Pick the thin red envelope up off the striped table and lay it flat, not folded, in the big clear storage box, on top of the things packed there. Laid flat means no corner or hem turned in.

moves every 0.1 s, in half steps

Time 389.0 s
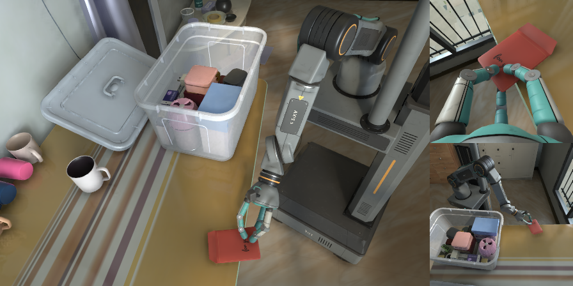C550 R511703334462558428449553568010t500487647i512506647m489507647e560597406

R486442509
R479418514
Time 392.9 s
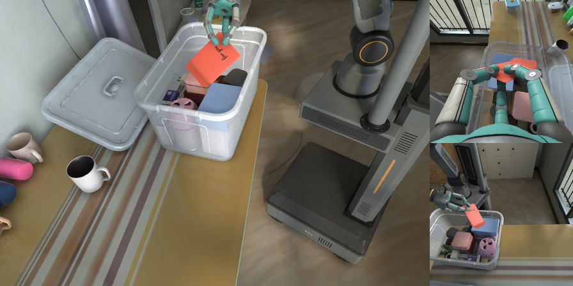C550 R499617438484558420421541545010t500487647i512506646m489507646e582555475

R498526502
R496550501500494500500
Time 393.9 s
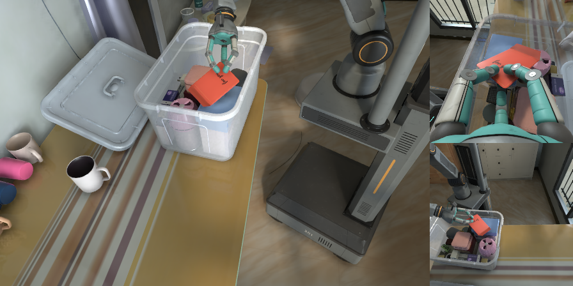C550 R498642440490558419418541539010t500487647i512506646m489507646e569562478

R505550513
R504544511
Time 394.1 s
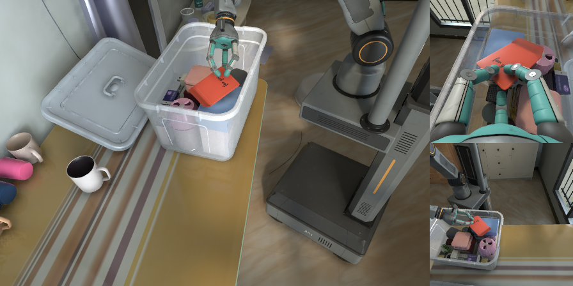C550 R498646441490557419418541539010t500487647i512506646m489507646e567563479

R504540509
R505536507
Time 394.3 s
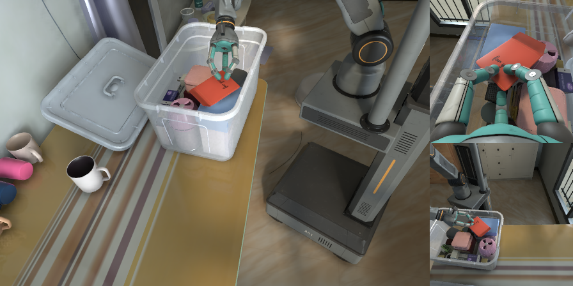C550 R499650441490558419418541539010t500487647i512506646m489507646e565564480

R505530505
R503520505
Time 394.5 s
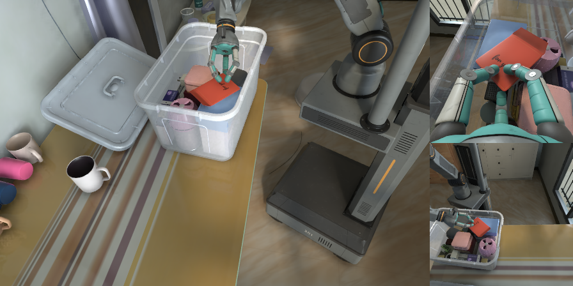C550 R499652442490558419418541539010t500487647i512506646m489507646e564565480

Rm499500501
hold
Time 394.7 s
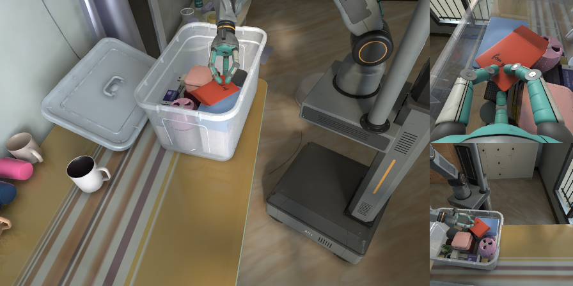C550 R499653442490558419418541539010t500487647i512506646m488507647e563566480

hold
hold
Rt500488500i510506500m489506499
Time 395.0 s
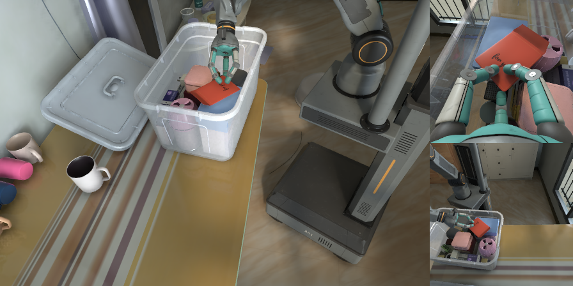C550 R499653442490558419418541539011t500487647i512506646m488507647e563566480

R502498500t500486500i512507500m485508499
Rm489506500
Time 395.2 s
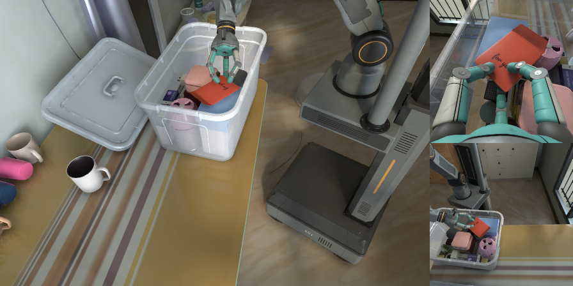C550 R499653442490558419418541539032t500476647i520511646m478512646e563566480

Rm496503500
hold
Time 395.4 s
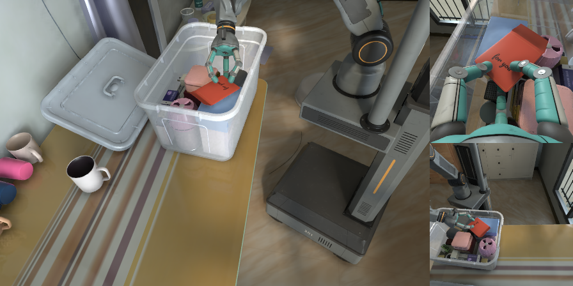C550 R499653442490558419418541539038t500473647i523513646m476514647e563566480

hold
R505498507
R507498516
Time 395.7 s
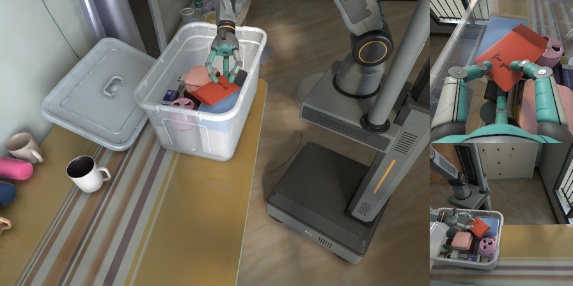C550 R499653442490558419418541539038t500473647i524513646m476514647e563566480

R512498529
R515498542
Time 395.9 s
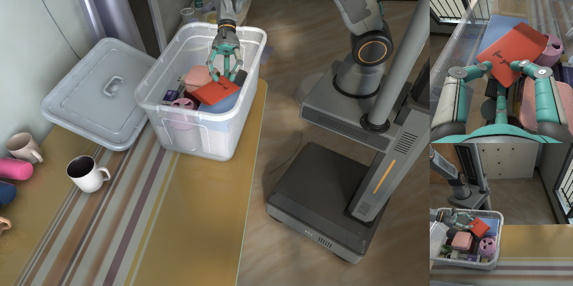C550 R500653445490558419418541539038t500473647i524513646m476514647e564565481

R518494549500500502500
R518488547
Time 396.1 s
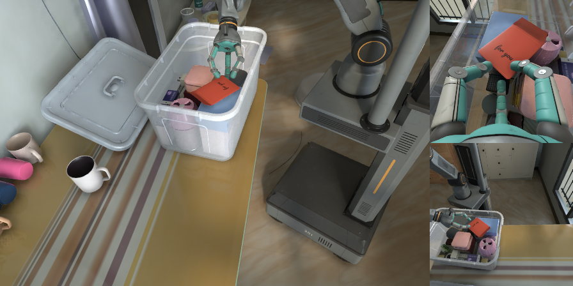C550 R501653449490558419418541539038t500473647i524513646m476514647e564565483

R514468538
R506444528
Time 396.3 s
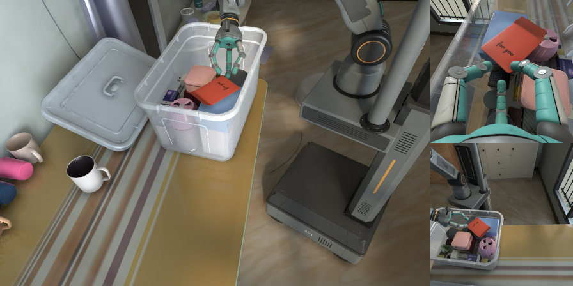C550 R502651452489557419418541539038t500473647i524513646m476514647e566565485

R500416520t500488500i510507500m490506500
R497394516t500482500i515509500m485508500
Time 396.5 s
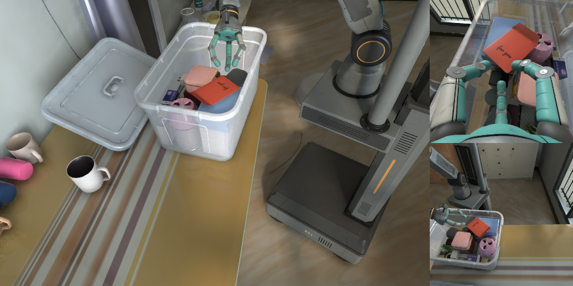C550 R502644453489558419418541540049t500467647i528516646m472517647e568563485

R495382515
R495382515m492504500
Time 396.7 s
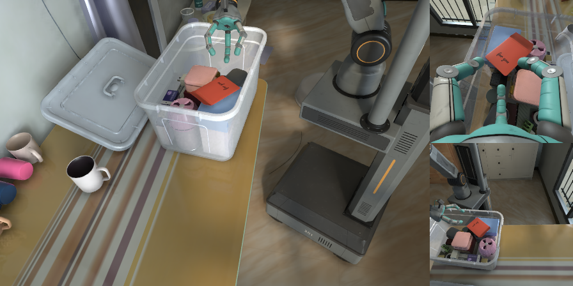C550 R501635454489558419418540540069t500456647i537521646m463521647e572561484

R497396514
R498420510
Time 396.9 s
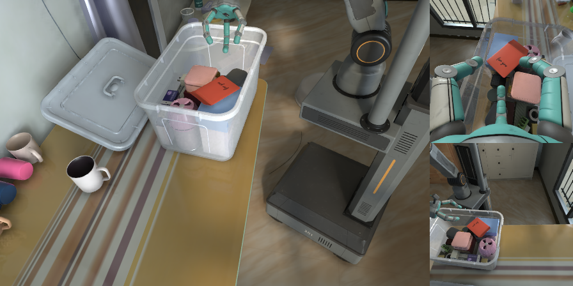C550 R501627455489558419418540540072t500455647i538522646m462522647e575559483

R501448506i501501500
hold
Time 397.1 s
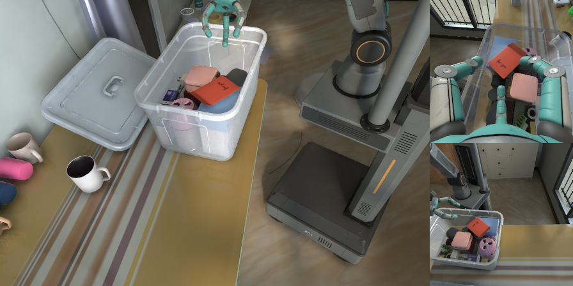C550 R501623456489558419418541540073t500455647i539522646m461522647e577558483

R502488502
hold
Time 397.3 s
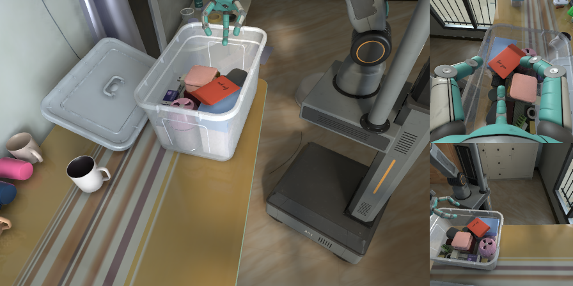C550 R501622456489558419418541540073t500455647i539522646m461522647e577558483

hold
hold
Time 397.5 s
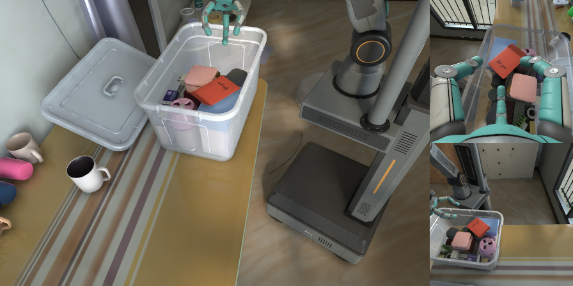C550 R501622456489558419418541540073t500455647i539523646m461522647e577558483

hold
hold
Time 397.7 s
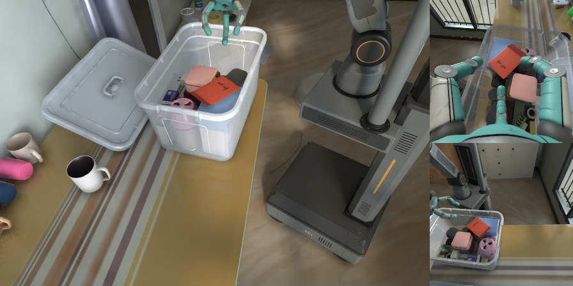C550 R501622456489558419418541539073t500455647i539523646m461522647e577558483

hold
hold
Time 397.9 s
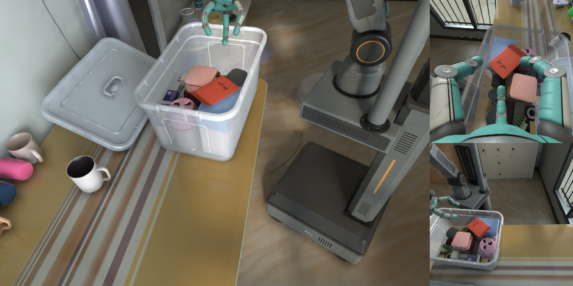C550 R501622456489558419418541539073t500455647i539523646m461522647e577558483

hold
hold
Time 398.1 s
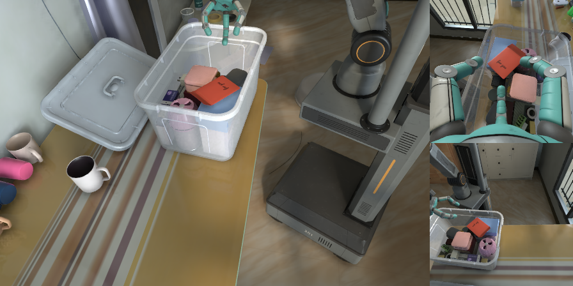C550 R501622456489558419418541539073t500455647i539523646m461522647e577558483

done
